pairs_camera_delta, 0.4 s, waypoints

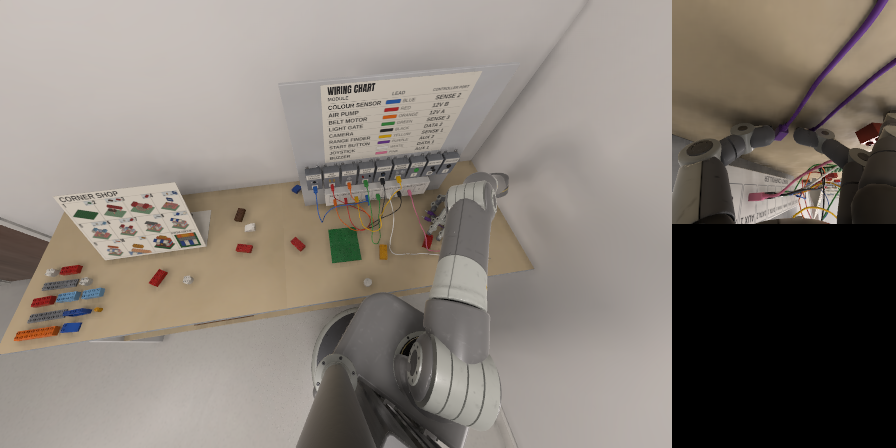R 455 -47 1064, -52 36 77, -22 82 -53, 22, tips 0 -24 157, 30 125 157, 0 22 160, -30 125 157. Base. Head 33 62. Camera 924, 0 -47 -88

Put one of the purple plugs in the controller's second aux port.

position x=+0 y=+1 z=+1 rotation rx=-0.2 ry=-0.1 rz=+0.0 grip=-11 thumb thumb_x=+0 thumb_y=+6 thumb_z=+1 index index_x=+0 index_y=+0 index_z=+0 middle middle_x=+0 middle_y=-5 middle_z=+0 ring ring_x=+0 ring_y=+0 ring_z=+0 | base forward=+0 left=+0 turn_left=+0.0
